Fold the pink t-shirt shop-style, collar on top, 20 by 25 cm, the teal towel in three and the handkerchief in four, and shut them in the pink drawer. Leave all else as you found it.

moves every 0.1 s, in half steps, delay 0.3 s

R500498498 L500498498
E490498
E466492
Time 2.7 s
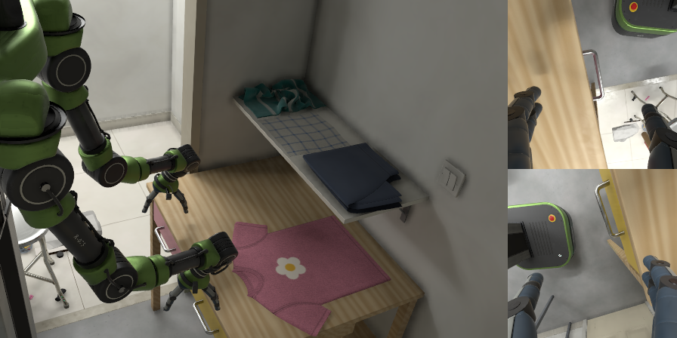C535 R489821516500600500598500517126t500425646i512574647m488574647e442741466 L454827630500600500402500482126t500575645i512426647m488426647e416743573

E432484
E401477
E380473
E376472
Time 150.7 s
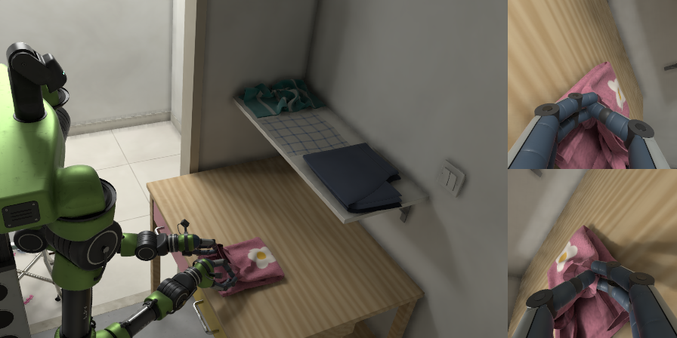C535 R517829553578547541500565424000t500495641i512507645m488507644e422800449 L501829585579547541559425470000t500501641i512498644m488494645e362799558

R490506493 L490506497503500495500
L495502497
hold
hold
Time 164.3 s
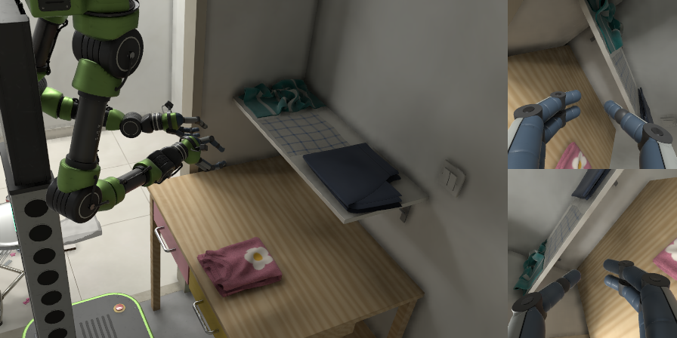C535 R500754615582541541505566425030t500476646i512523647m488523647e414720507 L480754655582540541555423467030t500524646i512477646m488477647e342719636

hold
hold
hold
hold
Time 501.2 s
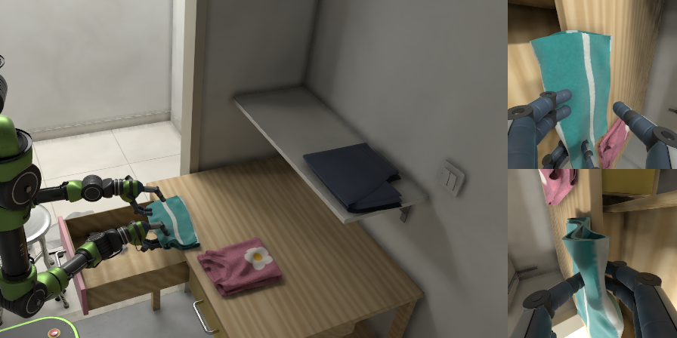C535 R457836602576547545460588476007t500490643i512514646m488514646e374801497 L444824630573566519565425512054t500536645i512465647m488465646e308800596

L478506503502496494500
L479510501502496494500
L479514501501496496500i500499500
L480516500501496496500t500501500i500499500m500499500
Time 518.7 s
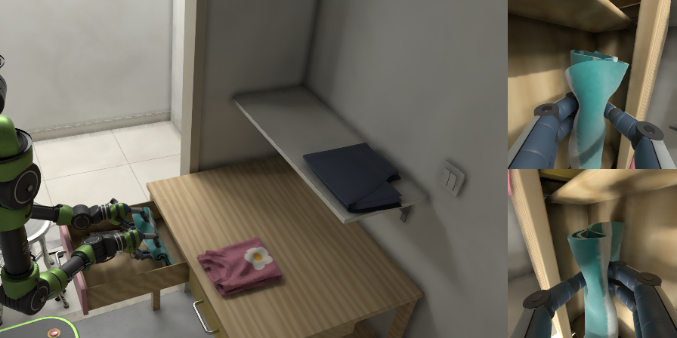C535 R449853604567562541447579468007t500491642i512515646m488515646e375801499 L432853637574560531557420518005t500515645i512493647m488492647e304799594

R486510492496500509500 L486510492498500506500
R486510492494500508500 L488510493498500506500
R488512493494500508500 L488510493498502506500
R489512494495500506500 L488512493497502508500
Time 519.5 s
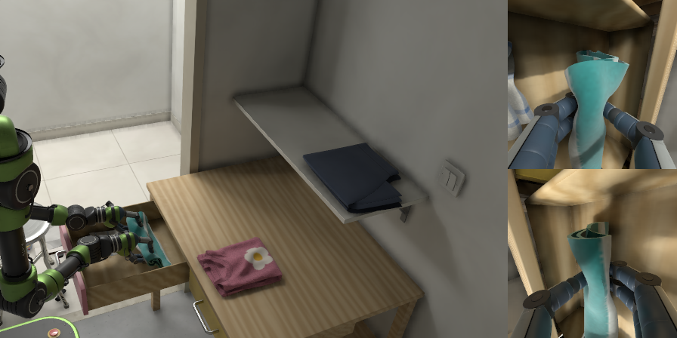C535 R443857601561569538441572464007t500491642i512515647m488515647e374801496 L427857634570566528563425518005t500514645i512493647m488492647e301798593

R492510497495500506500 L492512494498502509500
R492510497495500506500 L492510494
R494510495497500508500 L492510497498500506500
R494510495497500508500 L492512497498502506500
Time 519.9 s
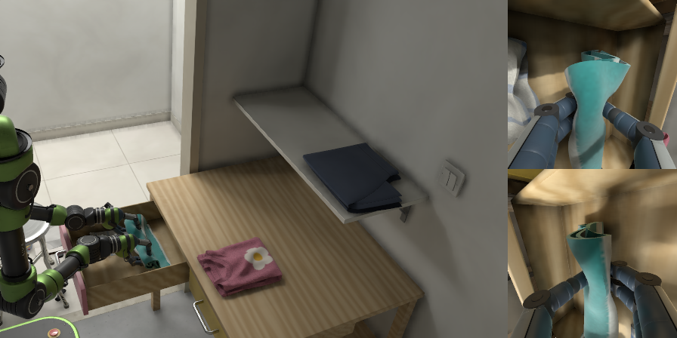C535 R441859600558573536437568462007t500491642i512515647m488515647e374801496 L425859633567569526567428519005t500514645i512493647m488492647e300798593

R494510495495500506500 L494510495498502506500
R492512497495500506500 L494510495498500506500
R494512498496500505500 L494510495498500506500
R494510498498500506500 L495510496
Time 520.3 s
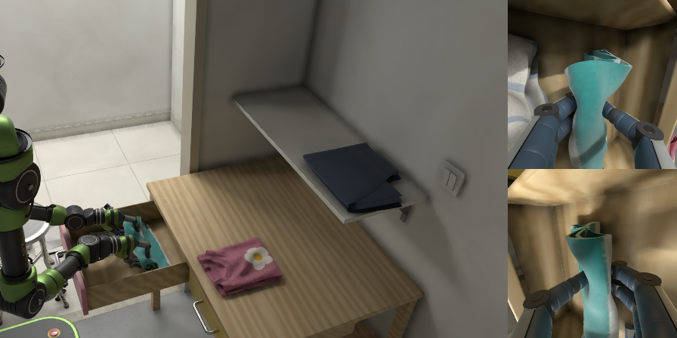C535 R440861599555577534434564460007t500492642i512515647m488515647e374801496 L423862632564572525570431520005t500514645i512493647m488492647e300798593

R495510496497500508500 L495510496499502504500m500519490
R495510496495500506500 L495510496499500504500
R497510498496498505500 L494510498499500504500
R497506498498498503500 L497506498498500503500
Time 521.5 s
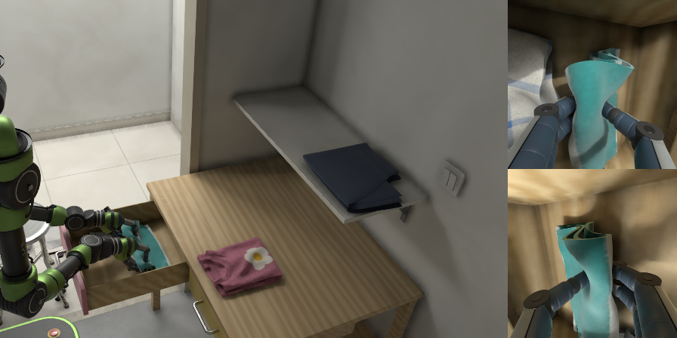C535 R439866599549582530430557457007t500492642i512516647m488515647e374801497 L422866631560577523574436521005t500514645i512493648m488492647e300798593

R486496492 L486494492
R488498493498502503500 L486496492
R488498493499502504500 L486498492
R489498494499502504500 L488498493499502502500
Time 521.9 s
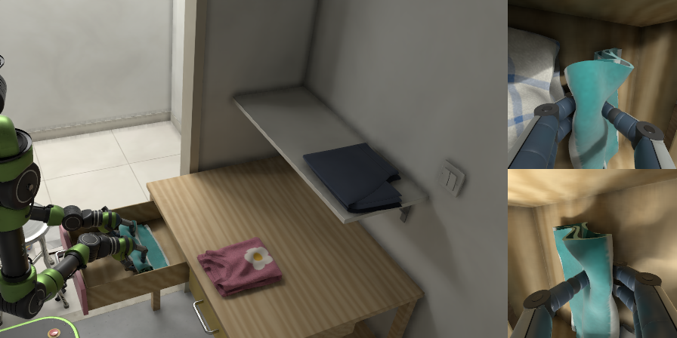C535 R436865597548583529429556457006t500492641i512516647m488516647e374801496 L419865630560577522575437520004t500514645i512493648m488492647e298797593

R489498494498504503500 L489496494
R489498494498504503500 L491496496
R491498496498502503500 L492498494
R492500494498502503500 L492500494
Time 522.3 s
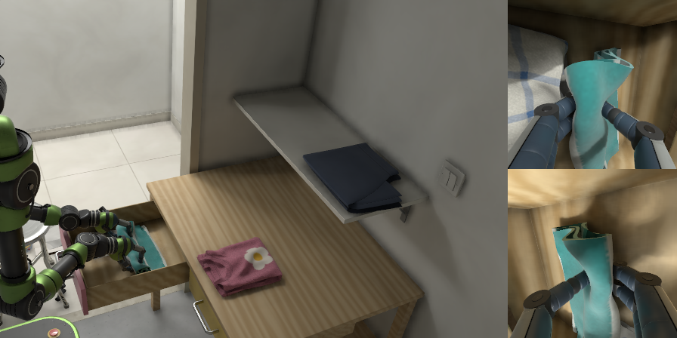C535 R434865596546584527427554458006t500492641i512516647m488516647e374801494 L417865629559578522575437520004t500514645i512493648m488492647e296796592

R494500495498502503500 L492500494
R492498497498502503500m500480491 L492498497499500502500
R494498498499502504500 L492498497
R494500498
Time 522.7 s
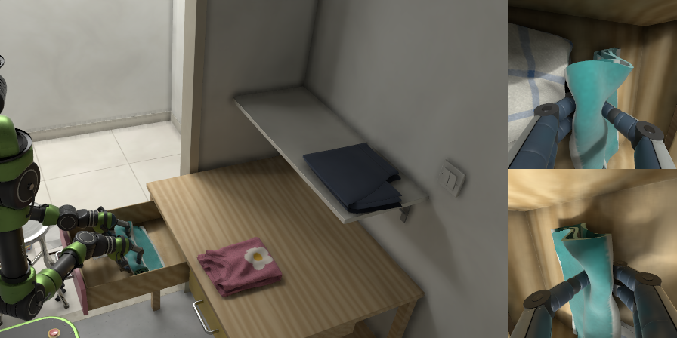C535 R433865595545586525425552458006t500492641i512516647m488516647e374801494 L416865628559578521575438520004t500514645i512493648m488492647e294796592

L495500496
R497502498
R497502498 L498502496
L500502497502500501500
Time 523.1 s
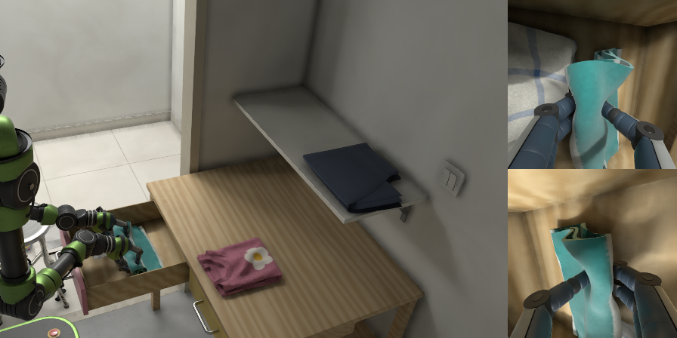C535 R432865595544587524424550459006t500492641i512516647m488516647e374801494 L415865628558579521576438521004t500514645i512493648m488492647e293795591

R501502498 L500502500
R504502501 L503502502
R506504502501500498500 L506502502
R508504503 L508502503
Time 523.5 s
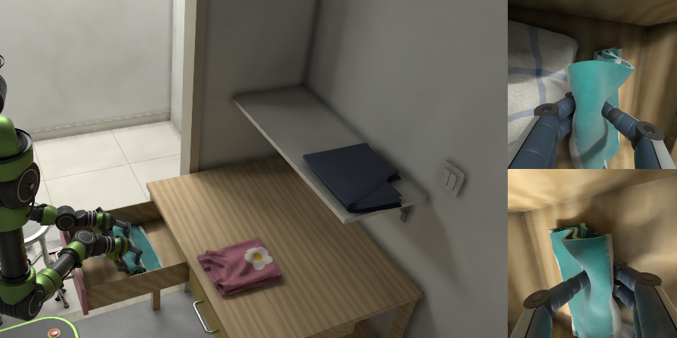C535 R431866595544587524424550459006t500492641i512516647m488516647e374801494 L414865627558579521576438520004t500514645i512493648m488492647e293795592

R509504504500500497500 L509502504
R511502506 L511504506
R512502507 L514504505
R514502508501500498500 L515502507
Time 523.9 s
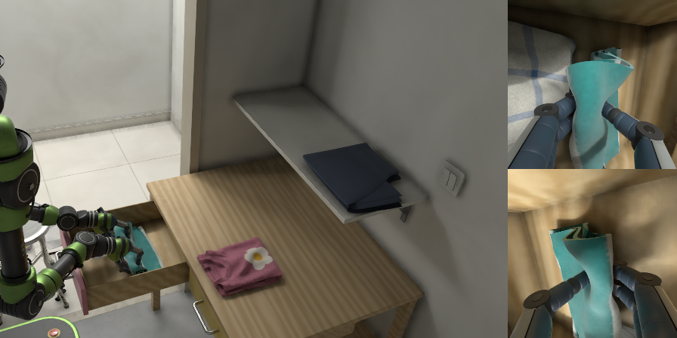C535 R433866595544586525424551459006t500492641i512516647m488516647e374801495 L416866628558579521576438520004t500514645i512493648m488492647e294796592

R515504507 L515502507500498500500
R515504507 L514504508
R514504505 L512504507
R512502507501500498500 L514502508501500498500
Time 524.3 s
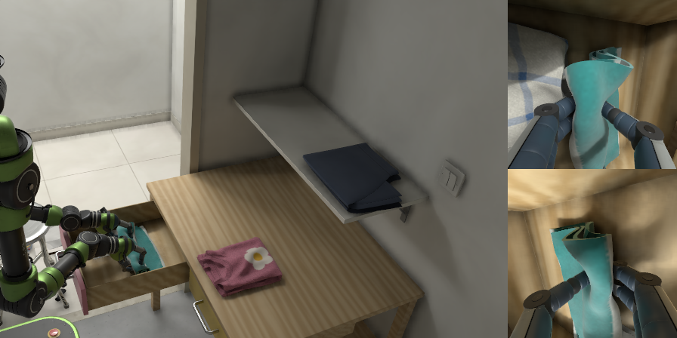C535 R435867597545586525425552459006t500492641i512516647m488516647e375801497 L418867629558579521576438520004t500514645i512493648m488492647e297797592

R512504507 L514502505
R512502507 L512502507
R512502504501500498500 L511504506500498500500
R510502503 L509504504
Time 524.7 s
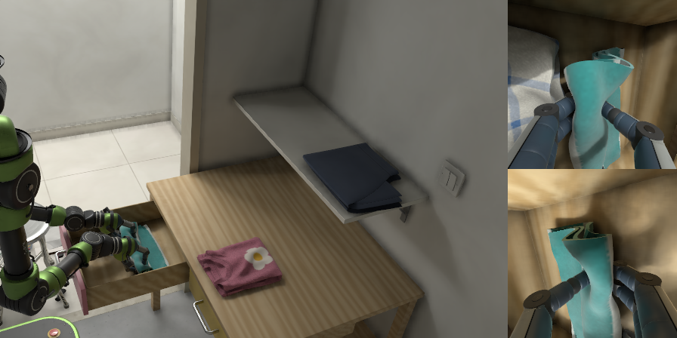C535 R438868598546585525425552459006t500492641i512516647m488516647e375801499 L421867631558578522576438521004t500514645i512493648m488492647e300798593

R509502504502500497500 L510502503
R509502504 L509502504501500498500
R508502503502500497500 L509502504
R508502503502500497500 L508502503
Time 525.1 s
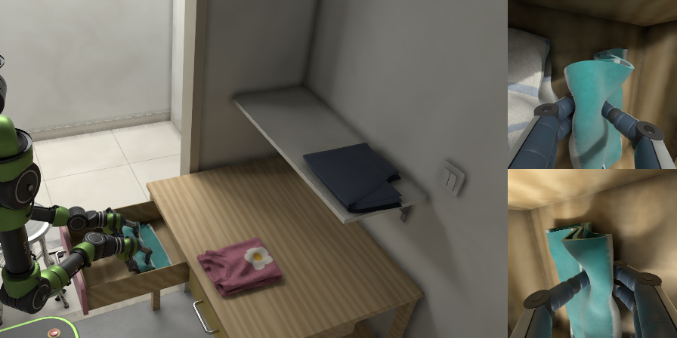C535 R440868599547585526426553459006t500492641i512516647m488516647e375801500 L423868632558578522575438521004t500514645i512493648m488492647e302798594

R508502503504500495500 L508502503500498497500
R509500504 L508502503
R509500504501500496500 L509502504
R508502503501500496500 L509502504501500498500
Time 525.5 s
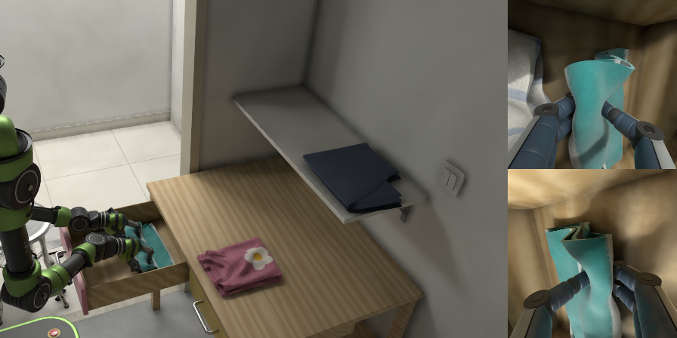C535 R442869600549583527427556460006t500492641i512516647m488516647e376801502 L425869633559578523575437521004t500514645i512493648m488492647e304799594

R506502502 L508504503
R508502503502500497500 L506504502501500498500
R508500503502500497500 L508502503
R506500502502500497500 L508500503501498498500
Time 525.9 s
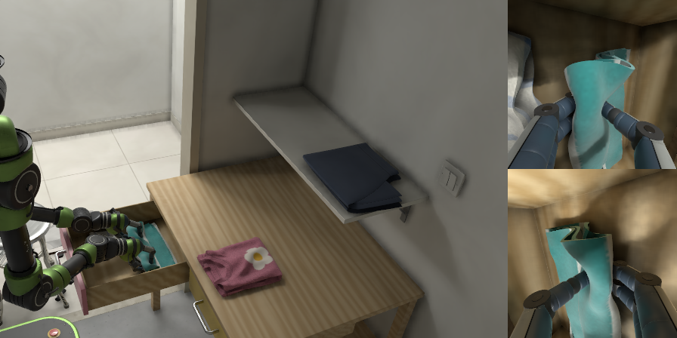C535 R443869601551582528429558461007t500492642i512516647m488516647e376801503 L427869634560577523574436522004t500514645i512493648m488492647e306799595

R503500502
R502500501501500498500 L502500501501500498500
hold
hold
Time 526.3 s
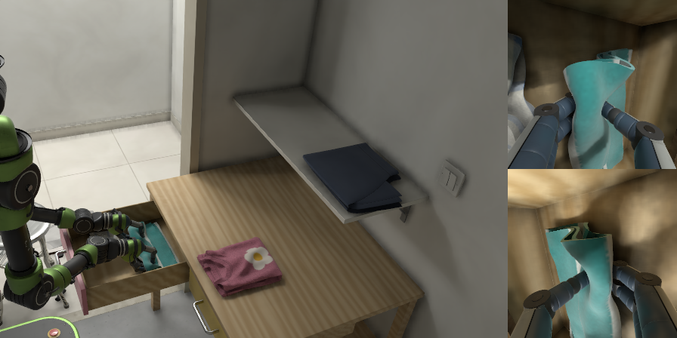C535 R445870602552580529430560462007t500492642i512516647m488516647e377801504 L428870635560576524573435522004t500514645i512493648m488492647e308800595

L498498499
hold
hold
R502496501 L503498500
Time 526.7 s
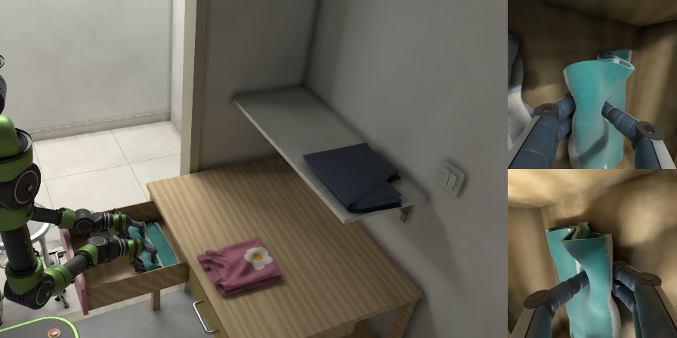C535 R445870602553580529430560462007t500492642i512516647m488516647e377801504 L428870635561576524573435522004t500514645i512493648m488492647e308800595

R506496502 L504498501
R508494503 L508498503
R509496504 L509498504499500502500
R511496506 L511498506
R512498504 L512498507
R514500505 L515498507500498503500
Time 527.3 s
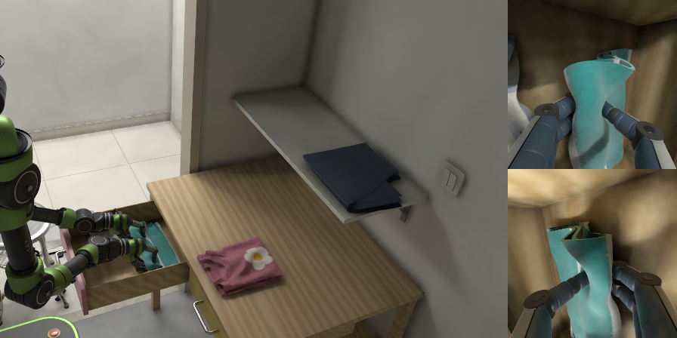C535 R446869602553580529430560462007t500492642i512516647m488516647e377801505 L429870635561576524573435521004t500514645i512493648m488492647e309800595

R515500507 L515498507
R517498508 L515498507
R517498508 L514498508499500502500
R517498508 L517498508499500502500
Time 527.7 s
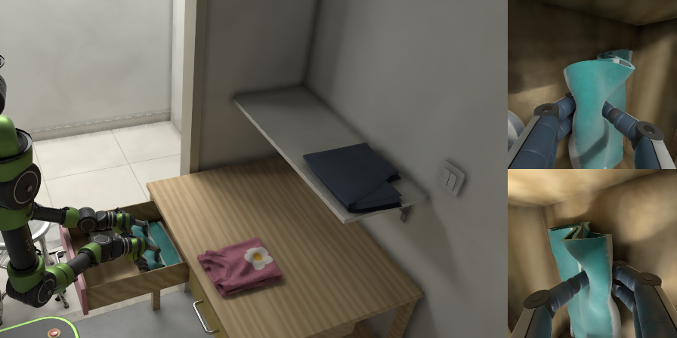C535 R448869604553580529430560462007t500492642i512516647m488516647e378801507 L431870637560576524573436522004t500514645i512493648m488492647e311800596

R517498508 L518498509499500502500
R518498509 L518498509499500502500
R517498511 L518498509
R517498508 L517498508499500502500
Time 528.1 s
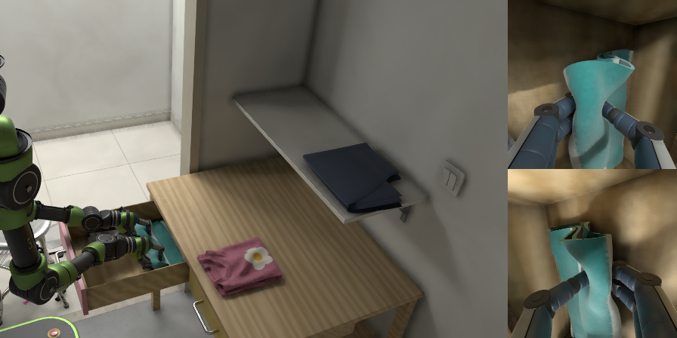C535 R451869605553580529430560462007t500492642i512516647m488516647e379801509 L434870638559577524574437523004t500514645i512493648m488492647e314801597

R515500507 L514498508500500503500
R515498507 L514498508
R512498507 L512498507499500502500
hold
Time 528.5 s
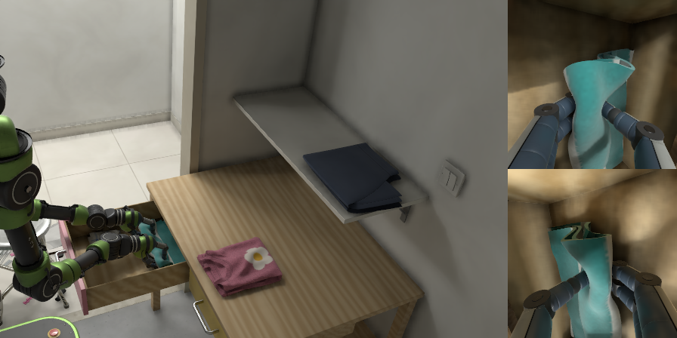C535 R455869607553580529430560462007t500492642i512516647m488516647e380801512 L438870640558578523575438523004t500514645i512493648m488492647e318801598

hold
hold
R497500498497502508500 L497498498498500509500
R494500495492502514500t500512495i500484493m500483493 L495498496495504516500t500480491i500518491m500516492
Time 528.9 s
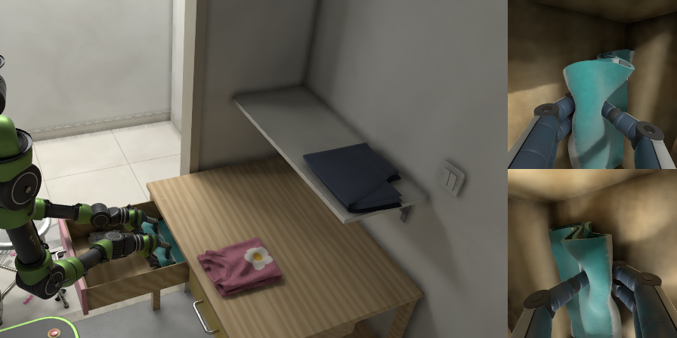C535 R457869608553580529430560462007t500492642i512516647m488516647e381800514 L440870641557579523575439524004t500514644i512493648m488492647e320801599

R492500494490500520500t500510496i500486494m500486494 L495496496491504521500t500490496i500506495m500505496
R489502494489500521500t500501500i500493497m500493497 L494498498492504524500t500497500i500498498m500498499
R489500494487500523500t500492503i500500499m500499499 L491498498492502524500t500505501i500492498m500492499
R489500494487500523500t500490503i500500499m500500499 L491498498492502524500t500503501i500496498m500497499
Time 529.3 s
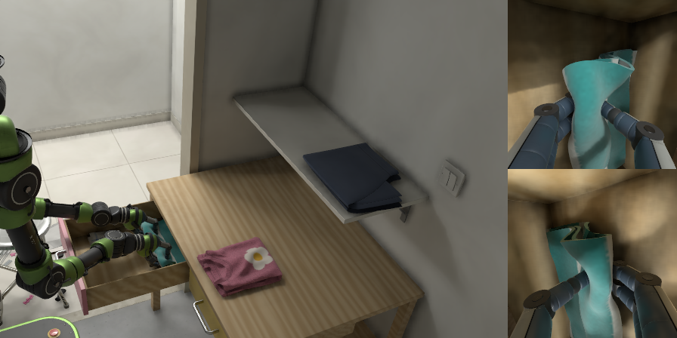C535 R457869608550582527427557461007t500492642i512516647m488516647e382800514 L440870641554582522578442524005t500514644i512492648m488492647e321801599

R491500496487500523500t500489503i500503499m500502499 L491498498493504522500t500508501i500492499m500493499
R491500496489500521500t500492502i500502500 L493498500493504522500t500505501i500494500
R494498495491500518500t500492501i500505500m500505499 L492498497494504521500t500508501i500491500m500493500
R494500495492500514500i500503500m500503499 L494498498494504521500t500506500i500497500m500497500
